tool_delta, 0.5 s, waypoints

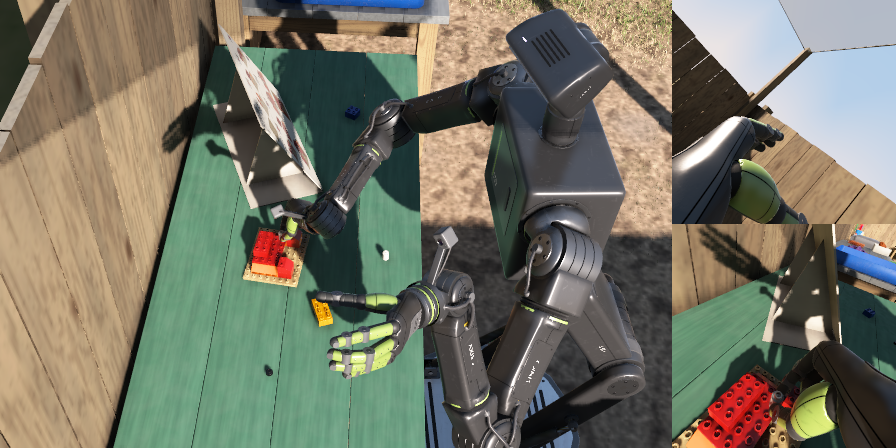R -99 1446 1271, -39 92 3, -10 -7 99, 3, tips 15 34 124, 16 60 125, 7 45 63, -10 43 56, -22 42 51. L 8 890 629, -98 -16 -11, -16 35 92, 96, tips 15 12 123, 21 -106 124, 4 -106 125, -13 -107 122, -28 -104 102. Base. Camera 1512, 1 74 67, 100 -2 0

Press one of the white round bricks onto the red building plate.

R496499508491501496497t501512496i502489496m500500500r500500500l501499500 L500500500 B500500500
